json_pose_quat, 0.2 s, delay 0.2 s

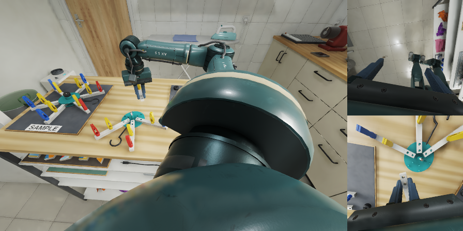R 410 -453 102, 1 0 -100, 72 70 1, 15. L 292 319 165, 0 0 -100, 0 -100 0, 110. Base. Head -65 45. Camera 64 -74 460, 30 -64 -70, -90 -43 0
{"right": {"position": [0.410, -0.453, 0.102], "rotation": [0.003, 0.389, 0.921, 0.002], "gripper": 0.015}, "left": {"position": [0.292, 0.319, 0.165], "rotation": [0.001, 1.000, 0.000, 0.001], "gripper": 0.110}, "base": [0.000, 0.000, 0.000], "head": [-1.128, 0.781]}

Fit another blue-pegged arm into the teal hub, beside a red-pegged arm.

{"right": {"position": [0.450, -0.403, 0.090], "rotation": [0.006, 0.095, 0.995, 0.001], "gripper": 0.000}, "left": {"position": [0.292, 0.320, 0.165]}}
